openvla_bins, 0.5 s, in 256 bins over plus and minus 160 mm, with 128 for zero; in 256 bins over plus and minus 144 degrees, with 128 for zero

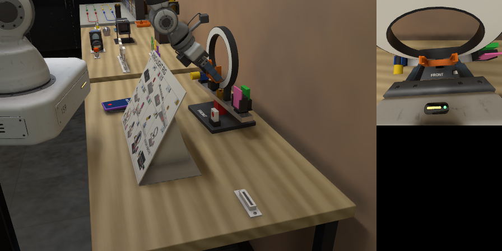R 69 -160 1114, 61 58 54, 36 40 -84, 77. Base. Camera 1220, -2 -90 -44

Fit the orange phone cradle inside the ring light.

128 132 130 128 128 128 212 128 128 128
